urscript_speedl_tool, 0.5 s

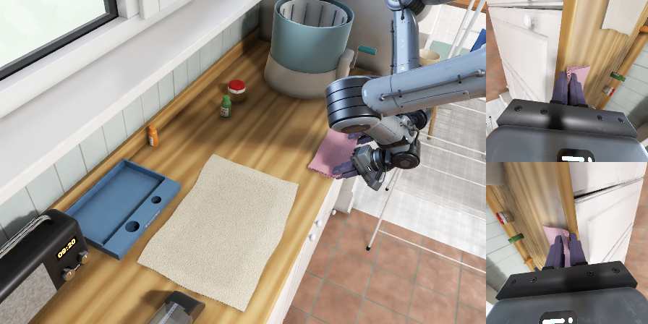R 412 819 1007, -63 71 32, 63 71 -33, 15. L 332 819 845, -63 71 32, -63 -71 32, 8. Base. Camera 838, 4 68 73, 100 -6 0

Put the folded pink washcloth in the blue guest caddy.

speedl(in_tool([-0.001, -0.034, -0.015, 0.00, 0.00, 0.00]), a=5) # right
rq_move(255) # right
speedl(in_tool([0.000, 0.035, -0.015, 0.00, 0.00, 0.00]), a=5) # left
rq_move(254) # left
set_base([0.000, 0.000, 0.000])
